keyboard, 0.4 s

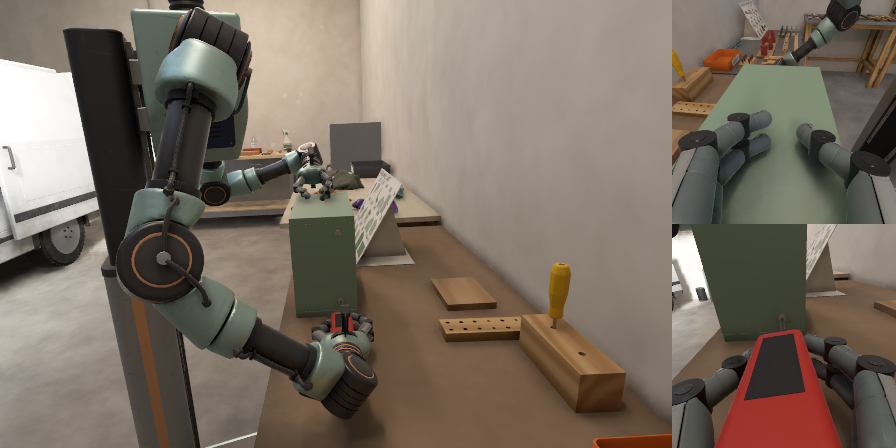R -2 406 732, -1 12 99, 100 0 1, 36, tips 0 -28 144, 12 23 146, -12 26 146. L -66 188 1052, 9 36 -93, -100 4 -8, 22, tips 0 20 146, 12 -19 147, -12 -19 146. Base. Camera 458, -1 25 97, 100 4 0

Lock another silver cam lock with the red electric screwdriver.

R> w1 x15 L> z4
